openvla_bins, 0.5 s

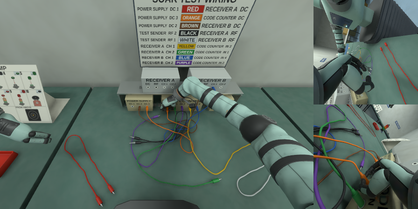R 56 32 677, -2 55 83, -99 9 -9, 2, tips 16 28 91, 15 47 92, 5 38 53. L -352 106 382, 12 40 91, -94 -25 24, 8, tips 15 -25 90, 14 -55 92, 5 -36 62. Base. Head 0 39. Camera 553, 0 -68 -73

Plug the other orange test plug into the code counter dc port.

129 125 130 135 122 123 0 127 128 128 128 128 127 128 128 128 128 128 128 128 128 128 27 128 128 128 128 128 128 128 128 128 128 128 128 128 128
